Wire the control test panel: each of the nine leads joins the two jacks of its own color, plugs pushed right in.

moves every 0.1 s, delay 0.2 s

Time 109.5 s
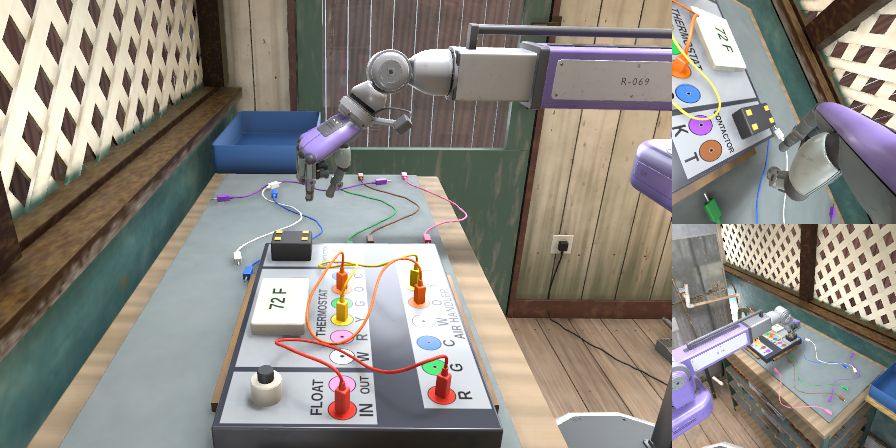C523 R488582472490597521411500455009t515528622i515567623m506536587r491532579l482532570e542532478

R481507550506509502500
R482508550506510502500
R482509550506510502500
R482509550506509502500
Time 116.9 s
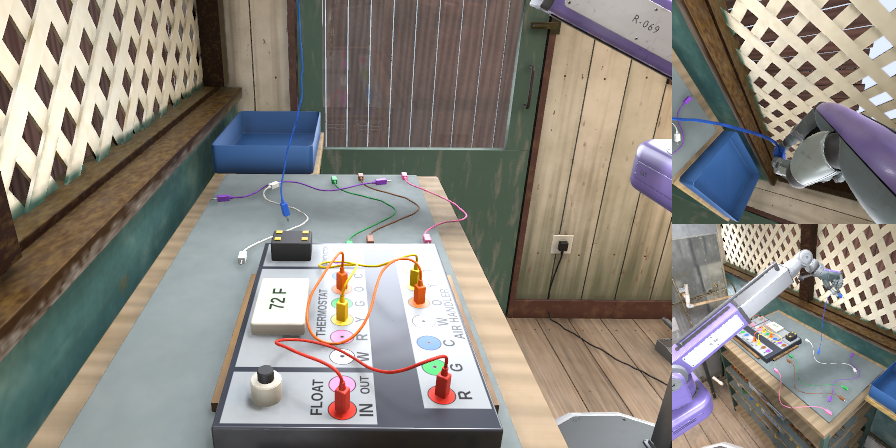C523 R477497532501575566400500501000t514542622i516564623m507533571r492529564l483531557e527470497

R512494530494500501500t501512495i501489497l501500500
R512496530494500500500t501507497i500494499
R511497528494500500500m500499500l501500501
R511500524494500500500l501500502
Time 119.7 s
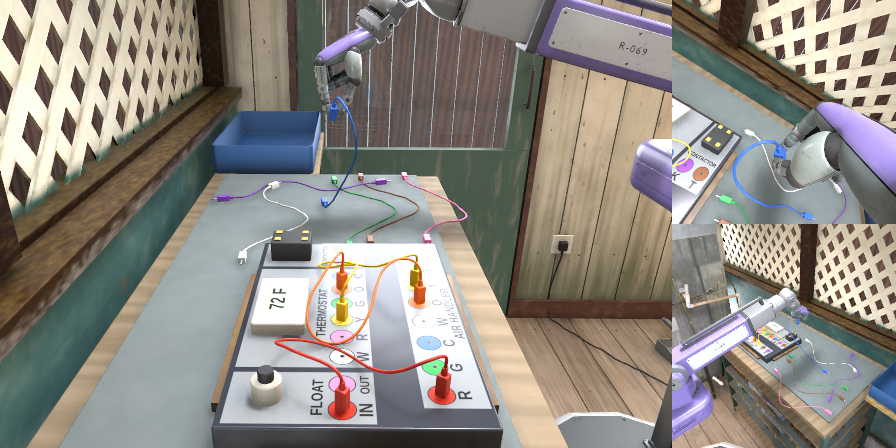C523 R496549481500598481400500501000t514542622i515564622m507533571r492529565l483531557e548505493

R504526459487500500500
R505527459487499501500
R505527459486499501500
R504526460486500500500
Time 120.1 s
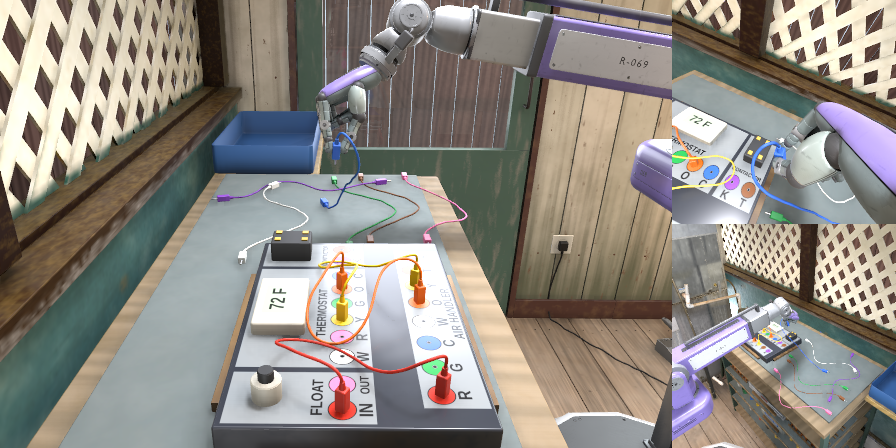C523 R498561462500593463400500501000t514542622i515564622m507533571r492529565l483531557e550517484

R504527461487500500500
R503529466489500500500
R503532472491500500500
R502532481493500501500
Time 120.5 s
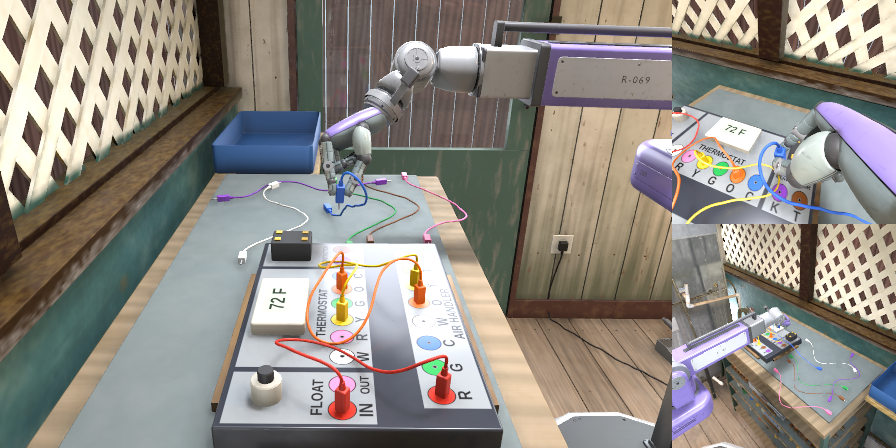C523 R499572444500584446400500500000t514542622i515564622m507533571r492529565l483531557e552531476

R502531490496500501500
R501527496498500500500
R501521499t502514494i502485496
R501514501t502509497i501490498r500500498
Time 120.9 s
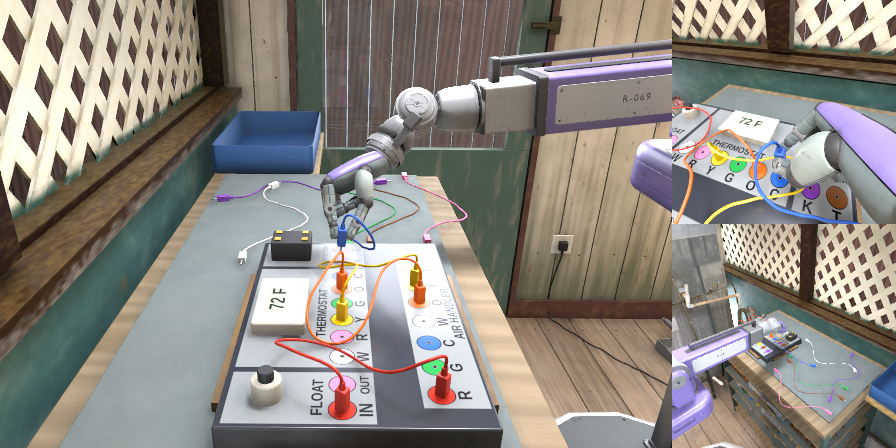C523 R500586436500579439400500500000t514542622i515564622m507533571r492529565l483531557e553545472

R501508501t502507498i501493499
R500503501m500499501r499500499l500500501
hold
Rt501508497l501500502
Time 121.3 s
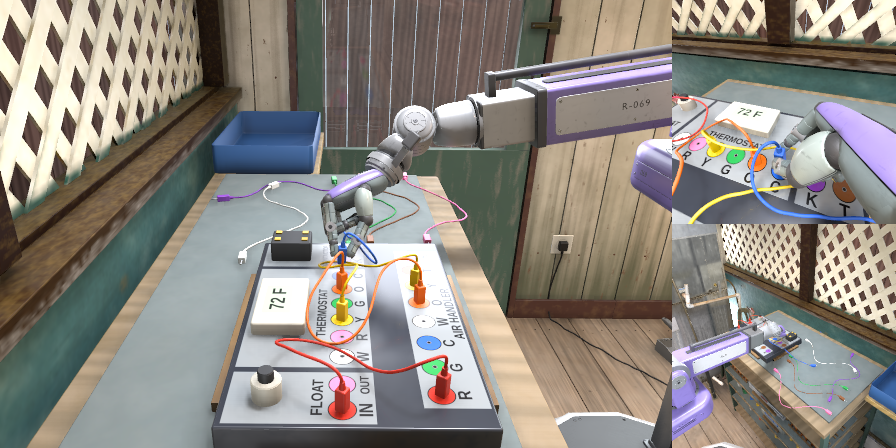C523 R500592436500579439400500500000t514541622i515565623m507533571r492529564l483531557e553551472

R501499501
hold
hold
hold
R501499502
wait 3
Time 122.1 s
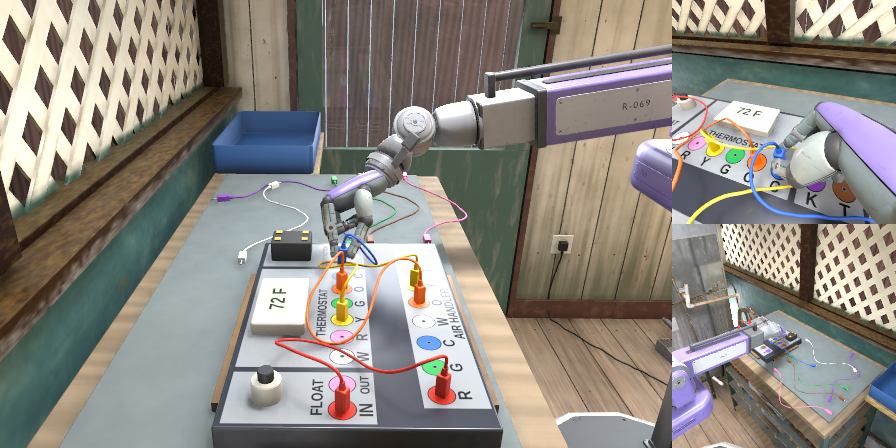C523 R500592436500579439400500500000t514540623i516564622m507533572r492529565l483531558e553551472

R500501500498500498500
R499503500497500496500
R499504501
R500504501500500499500
R501503499507500499500
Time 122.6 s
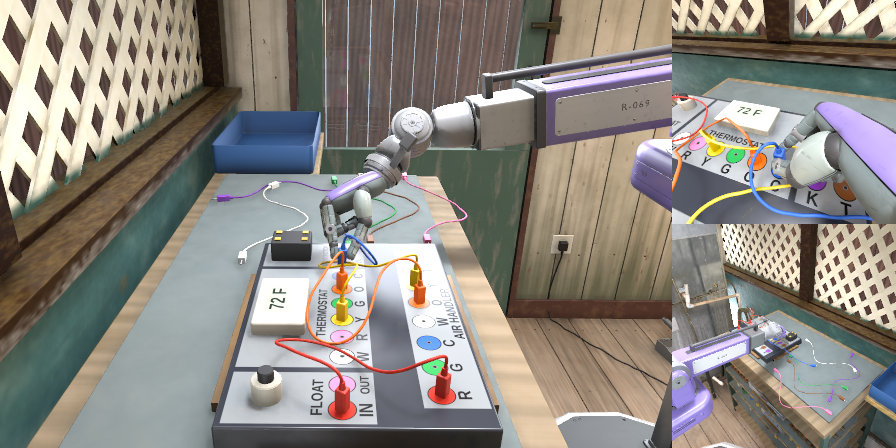C523 R500593436503578437400503500000t514540623i516564622m507533572r492529565l483531558e551552472

R501501498514500500500
R501500498518500500500
R501499498518500500500
R500499497518500500500
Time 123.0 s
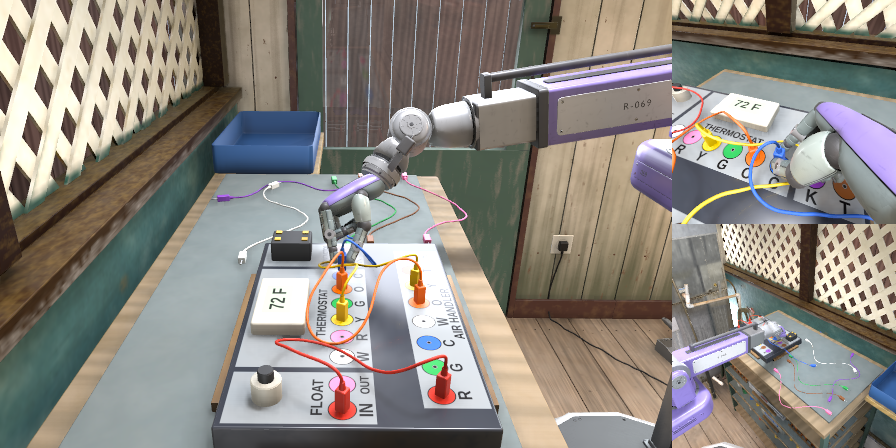C523 R500595436504583445400504500000t515540623i516564622m507533572r492529565l483531558e551550469

R500500497519500500500t500511496i501492499
R501500497519500500500t500509497i501494499l500500501
R501500498517500500500i501493499
R500499499511500500500t500511495i501492498m500500499r500500498l501500500
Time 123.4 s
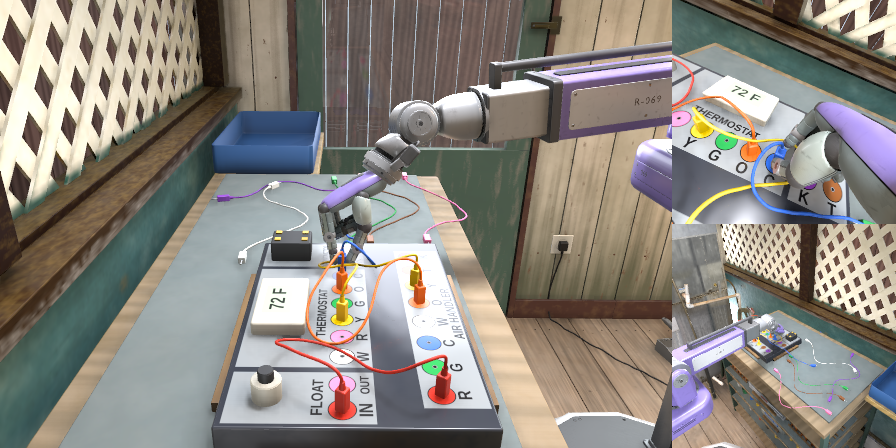C523 R500595435503595469400504501000t515540623i516564622m507533572r492529565l483531558e551545459

Rt501513495i501490498
R501500501t501511495i501491498m500500498
Rt501507498i501493499m500500499
Rt501508497i501492498
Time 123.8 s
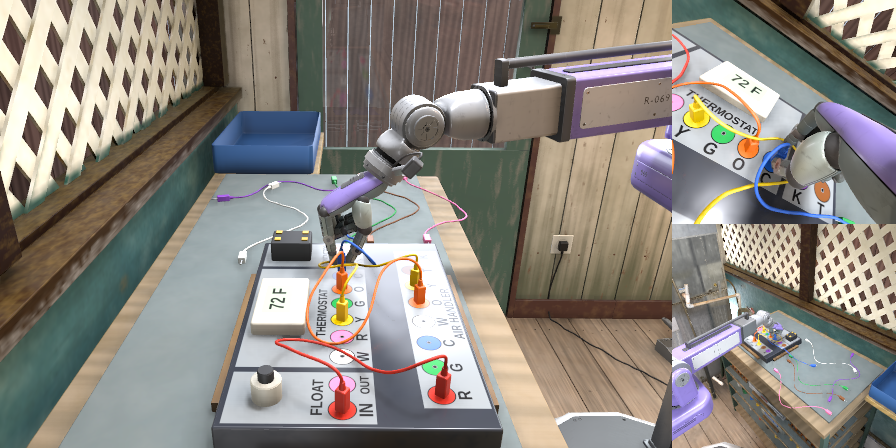C523 R500595435503599486400504502000t514541622i516564623m507533571r492529565l483531557e550543452

R501500501500499501500t502514494i502487497m500500501r500501499l501500502
R501501502500494502500t503524488i503477493m500500502r500501500
R502502502500490502500t505535479i506465485m500500501
R502504502499488502500t507539474i508459480r499500498l501500501
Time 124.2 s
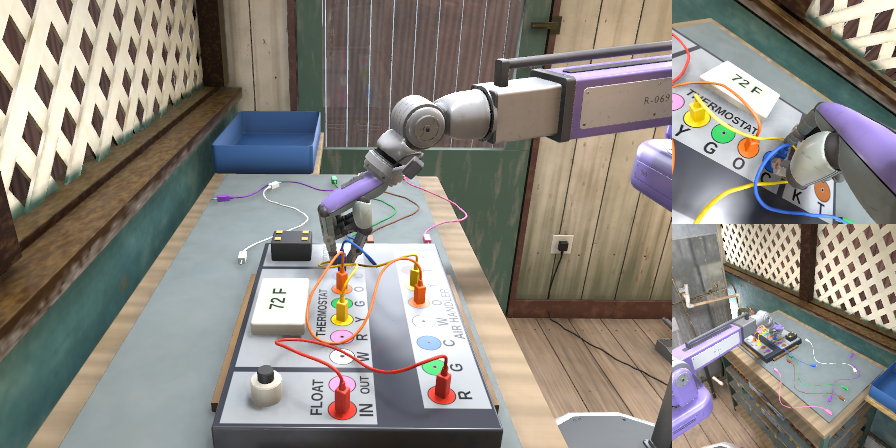C523 R500595435503599486400503501000t514541622i516564622m507533571r492529565l483531557e551543452

R501507502499488502500t508540472i509457478m500500499l501500500
R501508502499488502500
R501508502500488501500t510539473m500499499l500500499
R501508502500487501500m500499499r500500498
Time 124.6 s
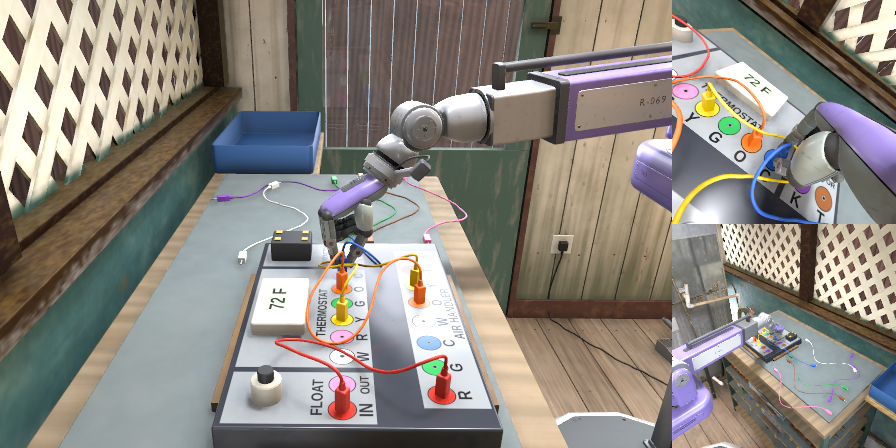C523 R500597435502599485401500485000t512543621i516564622m507533572r492529565l483531558e551545456

R501506502500488500500
R500507502500488499500
R500507502500489499500
R500507501500493499500t509539472i508457478
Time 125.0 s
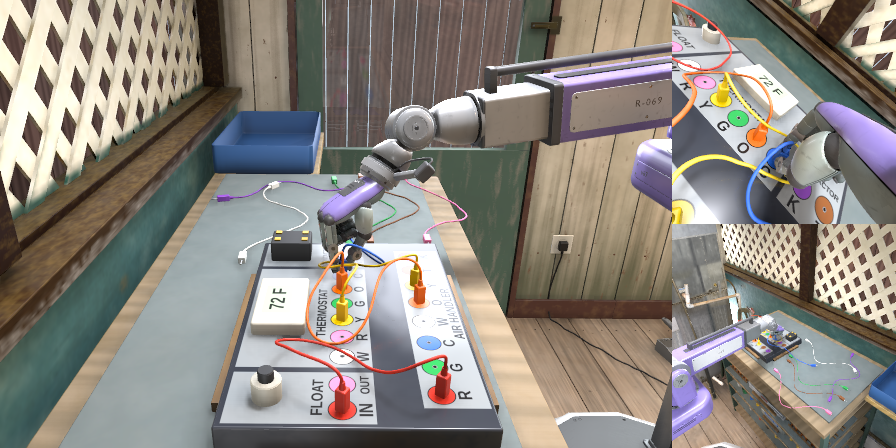C523 R500598436503599486405498468000t512544621i516564623m507533571r492529564l482531557e548547460

hold
hold
hold
R501505500t508537475i507460481
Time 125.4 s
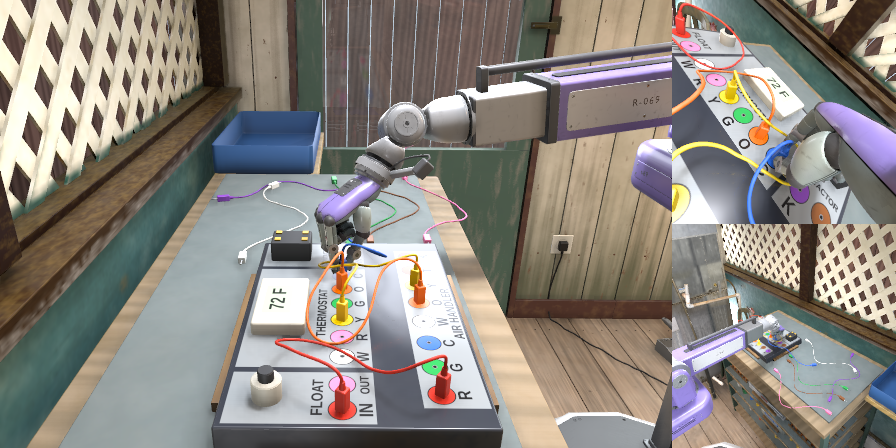C523 R500598436504599486409498459000t513544621i516564623m507533571r492529564l482531557e546547462

R500502500t506530482i505467487l501500500
R500500500t505526485i504472490
R500498500t505523488i503476492
R500498500t505521490i502479494
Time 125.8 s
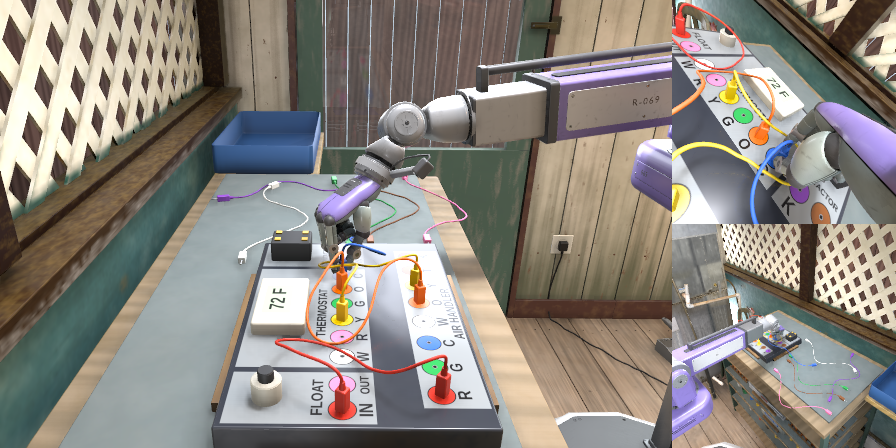C523 R500598436504599486409498459000t514543621i516564623m507533571r492529564l482531556e546547462

Rt504519491i501481495
Rt504513495i502489498
Rt503508497i500494499
Rt502507497i500496499
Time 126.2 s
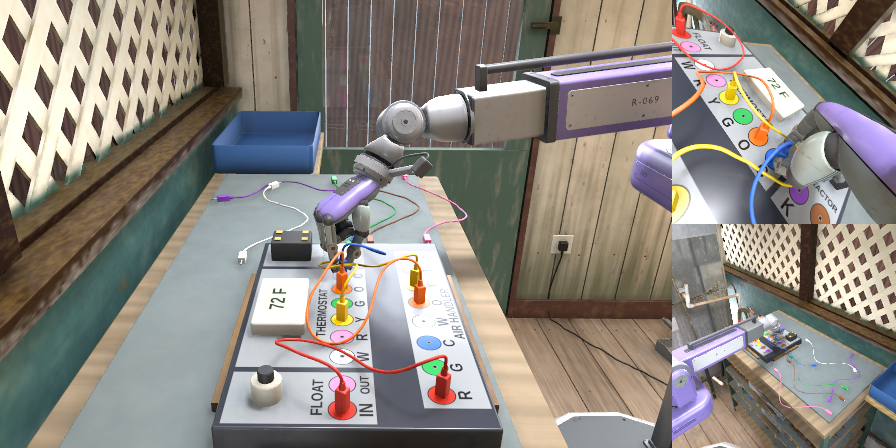C523 R500598436505599486409499458000t513542622i516564623m507533571r492529564l483531556e546547462

Rt501503499i500499500
R501500501t500501500i501500500r500500501
Rt500500499i500501500r500500501
Rt500500499r500500499
Rt500500499i499501500r500500499
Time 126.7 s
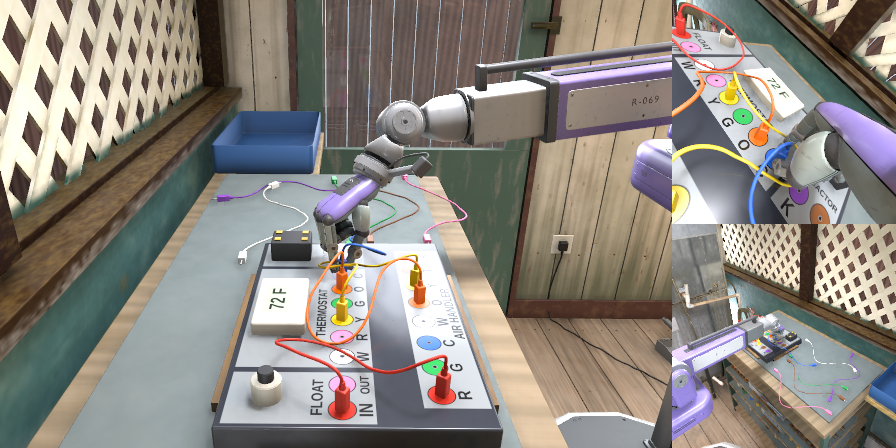C523 R500598436505599486409499458000t513540622i516566623m507533571r492529564l483531556e546547462

Rt500497500i500503500
Rt501492500i500506500m500500503r500500503l500500503
Rt501489500m500502506l500500508
R500493501t501492500i499502500m500501507r499501509l500500507
R500485502t501495500i499499500m500502511l500501509
R500474503m499503511r499502509l500502509
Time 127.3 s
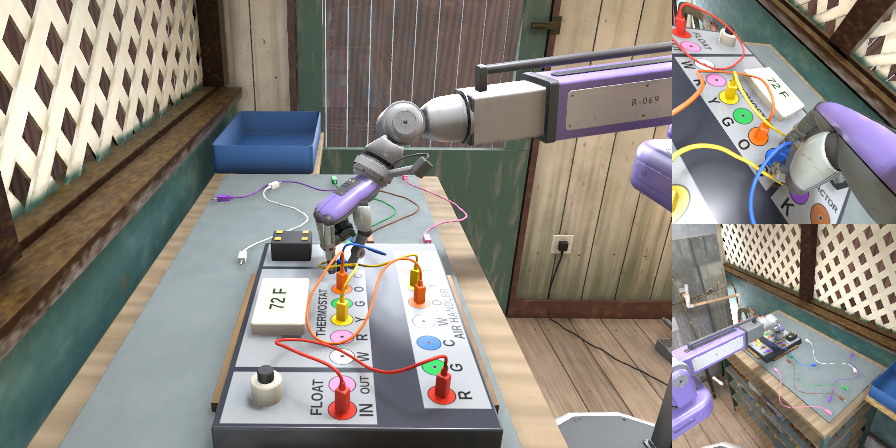C523 R500598436505599486409499458003t514534622i516571623m507533573r493529566l483530559e546547462

R500466505i500495500
R499463511501501501500t501510497i501489498m500501503r500501502l500501503
R499465519503502501500t500499501i500498500m500500502r500500501l500501502
R498472529505503501500t500497501m500500501
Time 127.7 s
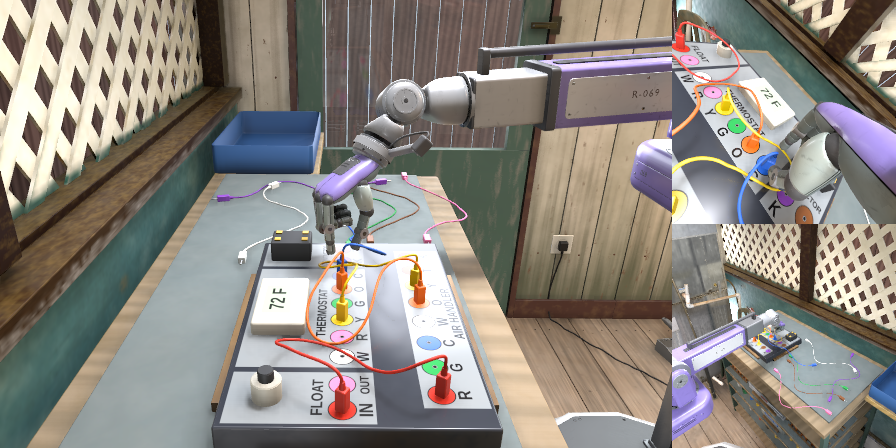C523 R499588437505599486409499458009t515529622i515569623m506536585r492531577l482532569e546539463

R497483537508504502500
R497493543509504503500
R497499548510505503500
R497503549510505503500
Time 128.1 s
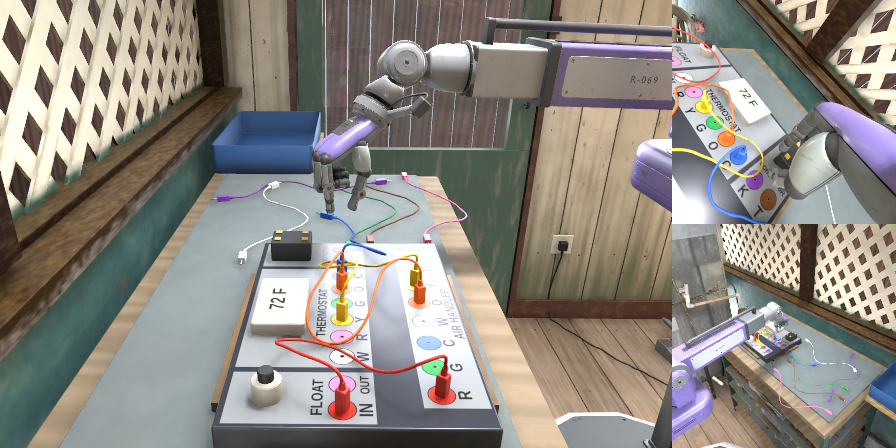C523 R498577448502600493407500462008t515529622i515567623m506536587r492531578l482532570e546529468

R497505549510505504500
R497507550511506504500
R497508550511506503500
R496509549511505503500
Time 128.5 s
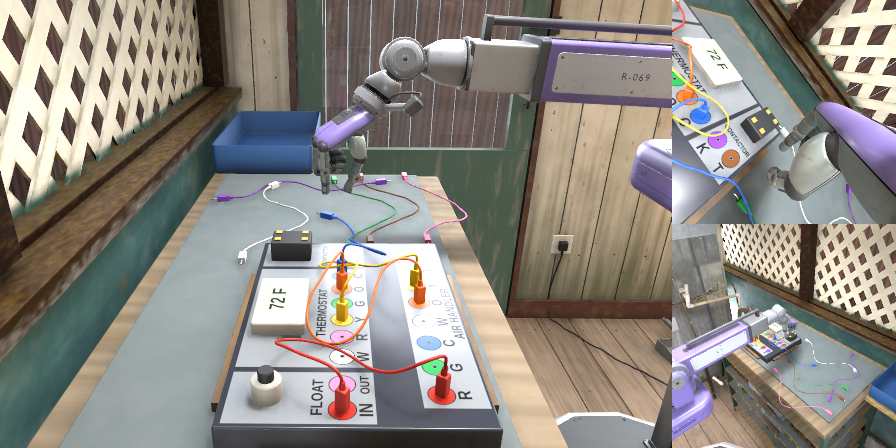C523 R496578469498600507405500469009t515528622i515568623m506536587r492531578l482532570e548529478

R496511550511505503500
R496514550511506502500
R496515550511506502500
R496516550511505502500
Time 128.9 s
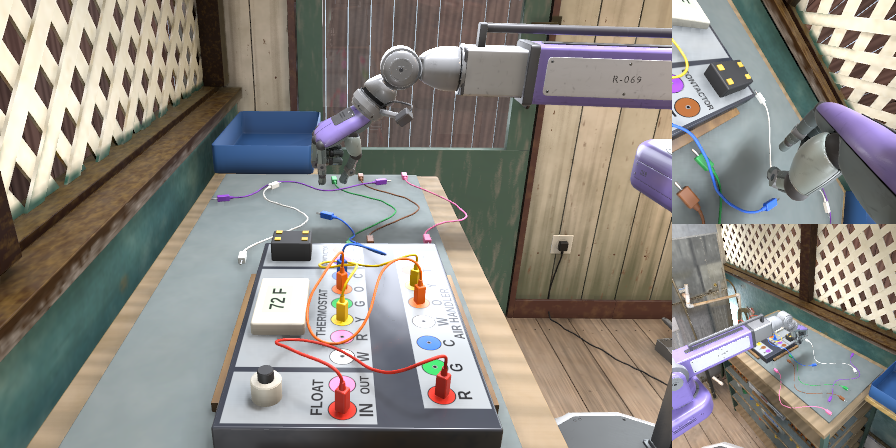C523 R494582491494597523403500477009t515528622i515568623m506536587r492531578l482532570e548533488

R496518550511505502500
R496520547511505502500
R497521543510505502500
R497519533508504501500
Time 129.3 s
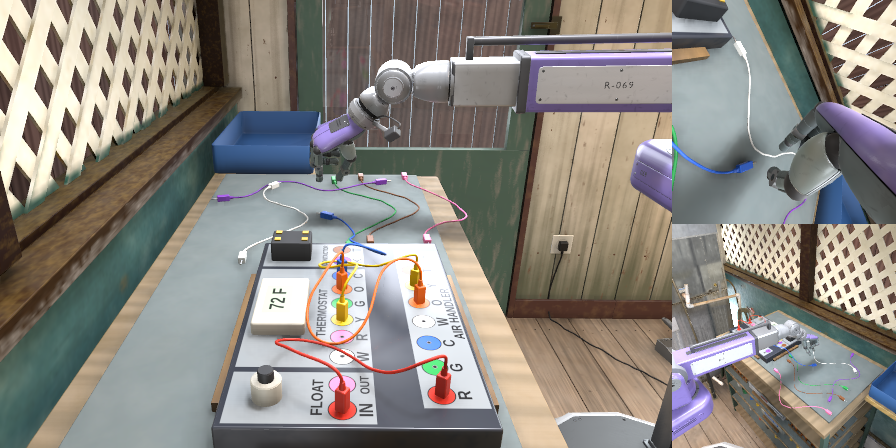C523 R492589513494592538401500485009t515528622i515568623m506536587r492531578l482532570e547540498

R498516524506503501500
R499512514
R500507507
R501503502501500500500
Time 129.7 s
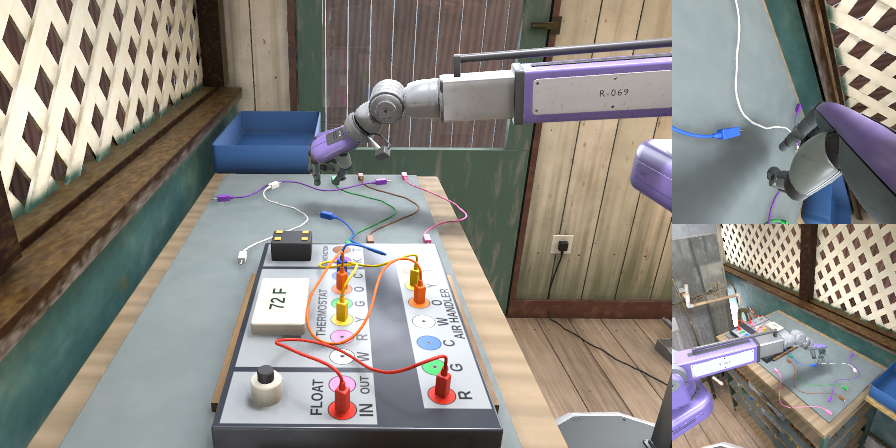C523 R491597528495587548400500490009t515528622i515568623m506536587r492531578l482532570e545548505

R501501500
hold
hold
R501494499
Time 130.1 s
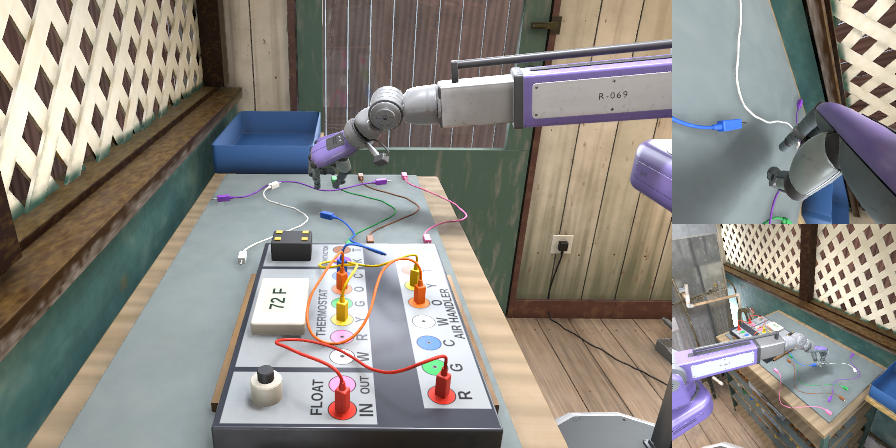C523 R490599530495587550400500491009t515528622i515568623m506536587r492531578l482532570e545550506

R501488497
R501477493
R502468490
R502465489500498500500
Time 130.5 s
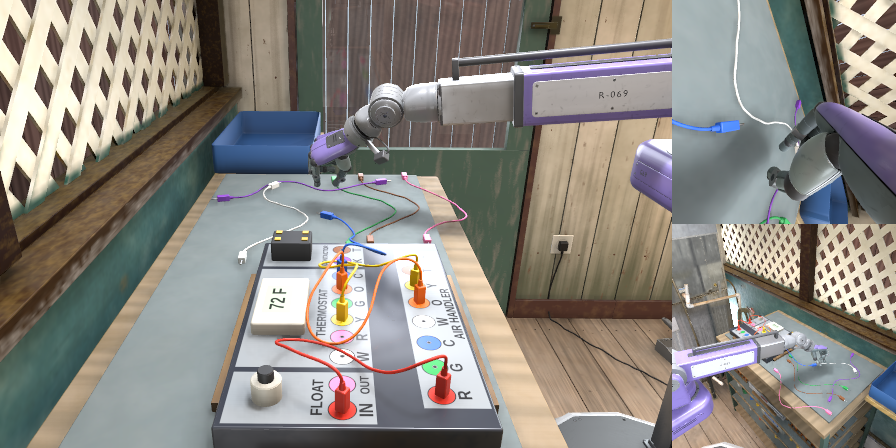C523 R491596529495587550400500491009t515528622i515568623m506536587r492531578l482532571e545546504

R502467489500496500500
R502475490500493500500
R503487493500489500500
R503498496500486500500
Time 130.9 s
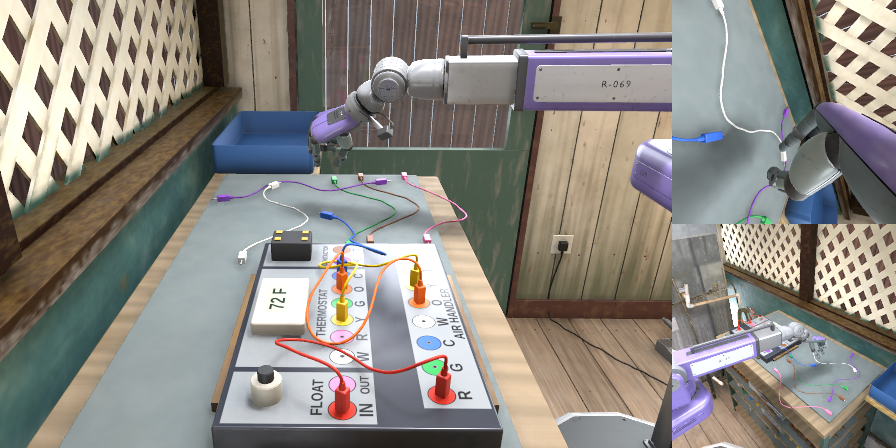C523 R491582524493587550401500487009t515528622i515568623m506536587r492531578l482532571e547535502

R503505498500484500500
R503509498500483500500
R503509498499484500500
R503510497499484500500
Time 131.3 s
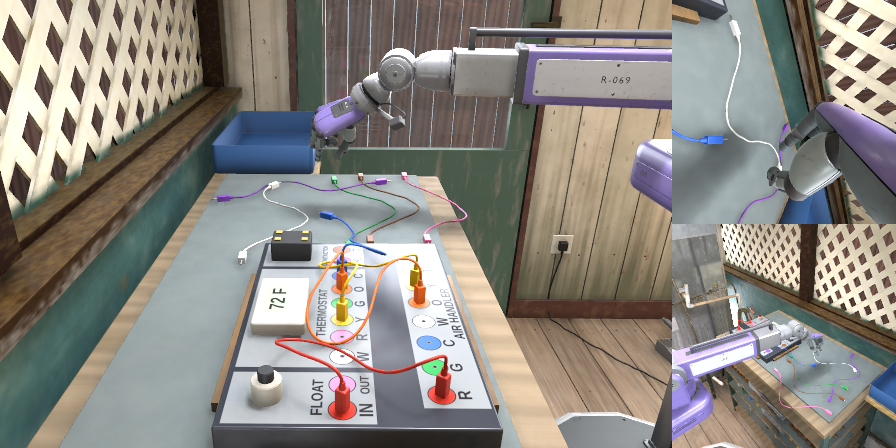C523 R492581522485586548405500469009t515528622i515568623m506536587r492531578l482532571e549536505

R503510497500483500500
R502511496500483500500
R502511495500483501500
R503512494499483500500
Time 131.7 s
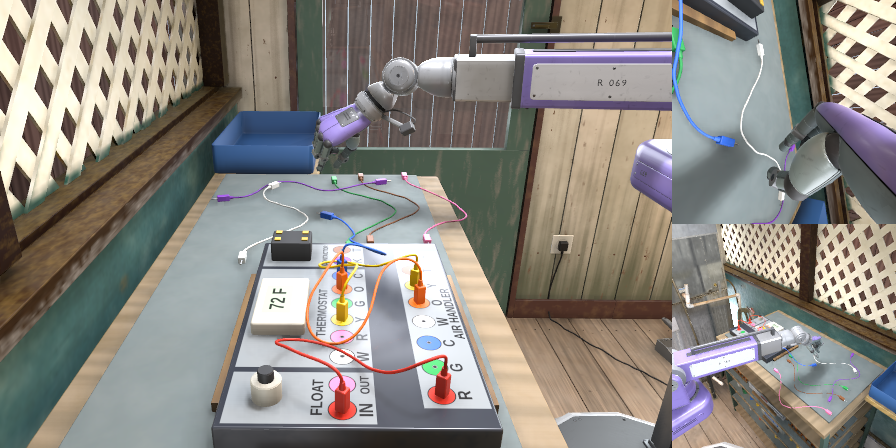C523 R492586521473586543415500447009t515528622i515568623m506536587r492531578l482532571e551539510

R503513494499483500500
R503514494500484500500
R503514495500485500500
R502513495500488500500
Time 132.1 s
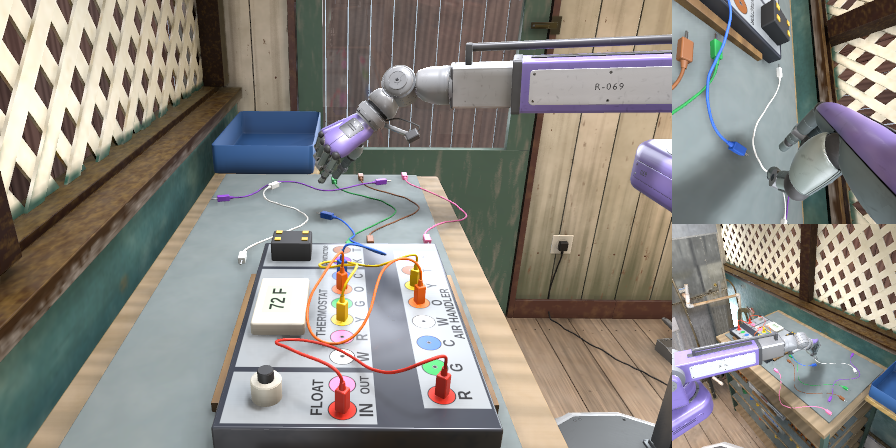C523 R493591518463587534431500427009t515528622i515568623m506536587r492531578l482532571e551544515

R502512496500491500500
R501509498500495500500
R501507499
hold
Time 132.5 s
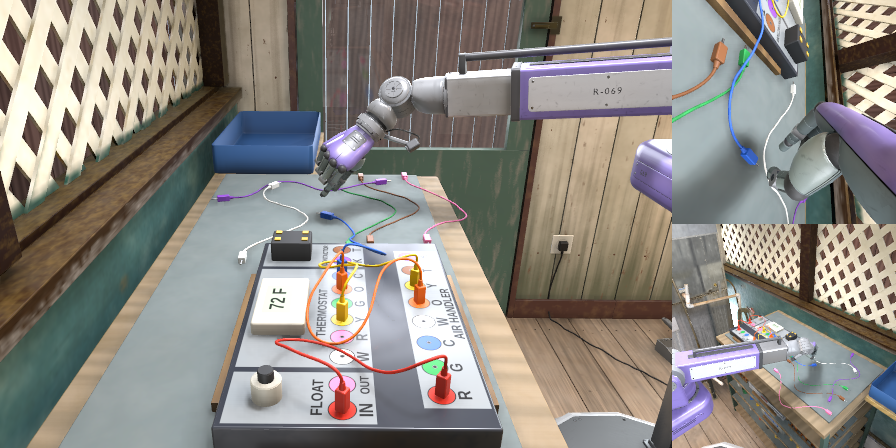C523 R493597515457586527446500416009t515528622i515568623m506536587r492531578l482532571e550549518

hold
hold
R501501501501499502500
R501504500503499504500
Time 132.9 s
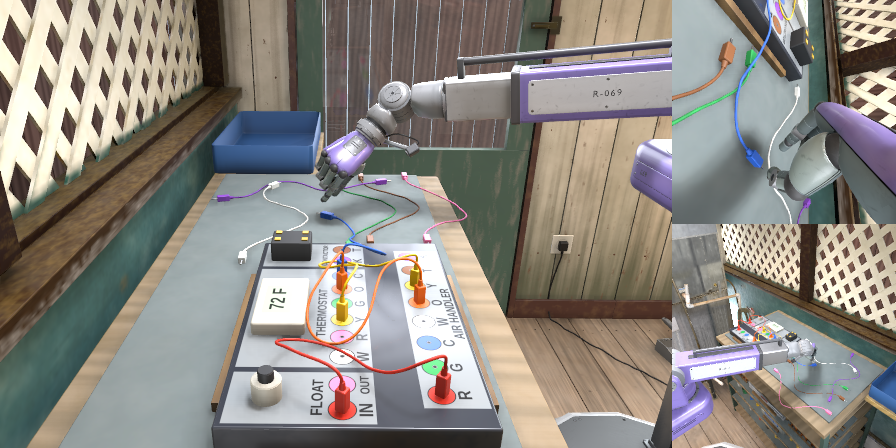C523 R493599515457586527447500415009t515528622i515568623m506536587r492531578l482532571e550551519

R502507499505499508500
R502510499507499512500
R503513499508499514500
R503513499509499515500
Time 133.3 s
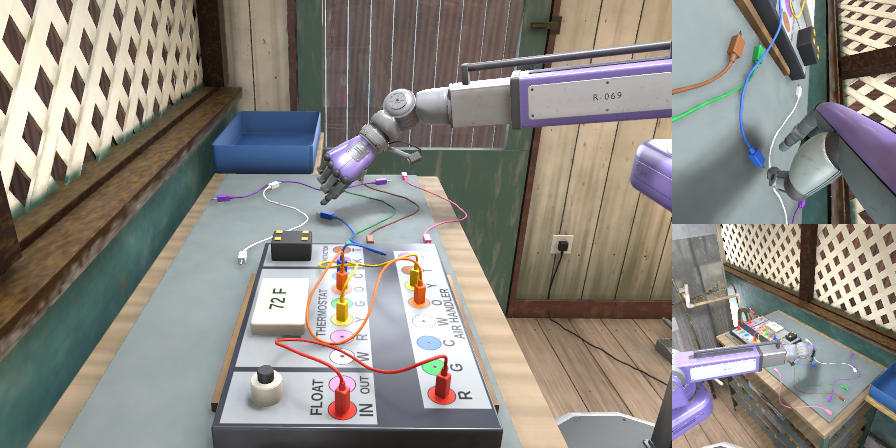C523 R493601515449581530448500414009t515528622i515568623m506536587r492531578l482532571e553553517

R502512500508500513500
R502512500506500510500t500503500i500497500
R502511500503500506500t500506500i501494499
R501509500
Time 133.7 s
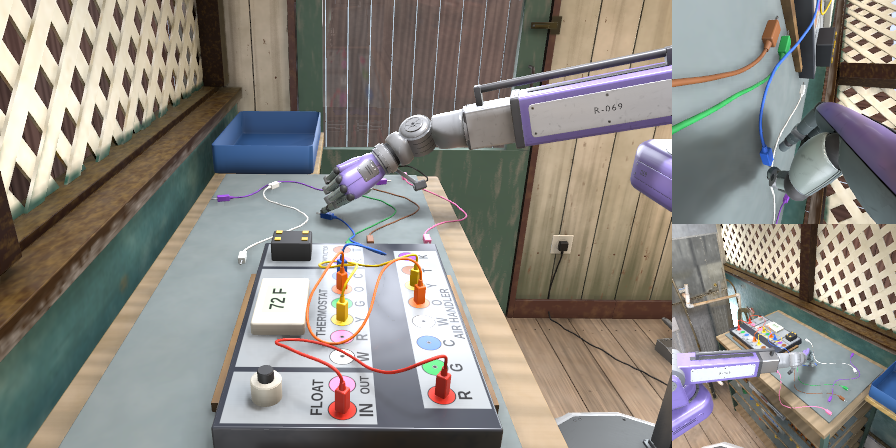C523 R493607515434564539449500414009t515528622i515567623m506536587r492531578l482532571e562566513

R500506500t500505500
R500504500501499500500t500505500i500501500
Rt500504500i499502501
R501500500500500500500t501504500
